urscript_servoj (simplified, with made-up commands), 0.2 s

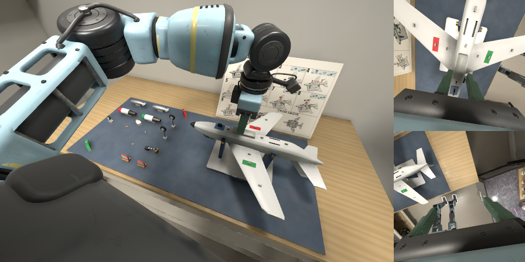R joints 151 57 -86 105 -63 114 -125, 421 -305 363, 0 0 -100, 0 -100 0, 110. L joints 134 20 -100 87 105 -87 -17, 535 73 185, 0 0 -100, -99 -13 0, 33. Torso joints 388. Base. Head 29 46. Camera 192 38 491, 61 33 -72, 48 -88 0
right: servoj([2.6335, 0.9874, -1.5006, 1.8321, -1.0941, 1.9961, -2.1788])
right: rq_move(0)
left: servoj([2.3462, 0.3557, -1.7434, 1.5191, 1.8372, -1.5136, -0.3029])
left: rq_move(179)
set_torso([0.388])
set_base([0.000, 0.000, 0.0000])
set_head([0.5001, 0.8079])

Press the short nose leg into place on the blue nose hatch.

right: servoj([2.6329, 0.9866, -1.5010, 1.8333, -1.0942, 1.9954, -2.1776])
left: servoj([2.3575, 0.4780, -1.7462, 1.6097, 1.8286, -1.5229, -0.3339])
set_head([0.4988, 0.8056])
